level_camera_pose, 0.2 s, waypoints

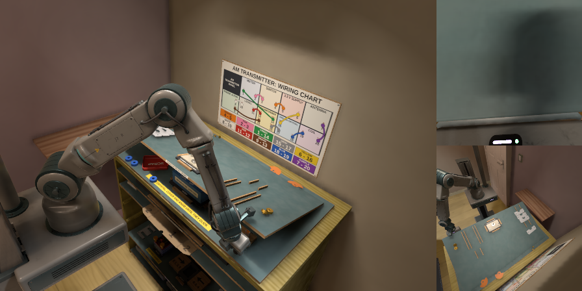R 118 838 625, 24 94 23, 70 0 -72, 27. Base. Camera 1700, 4 56 83, 100 -7 0
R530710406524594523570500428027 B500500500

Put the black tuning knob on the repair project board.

R530712407524594523570500428022
